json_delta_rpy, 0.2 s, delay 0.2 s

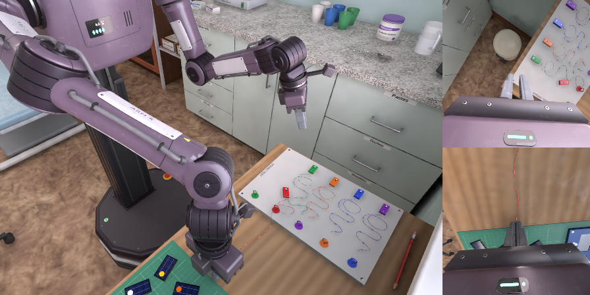R 646 -166 12, 2 0 -100, 100 0 2, 1. L 567 276 117, 30 16 -94, 47 -88 0, 12. Camera 826 -336 611, -50 53 -69, 73 68 -1

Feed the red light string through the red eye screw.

{"right": {"position": {"x": 0.2, "y": -9.3, "z": -1.3}, "rotation": {"roll": 0.0, "pitch": 0.3, "yaw": 0.0}, "grip": 0.00}}
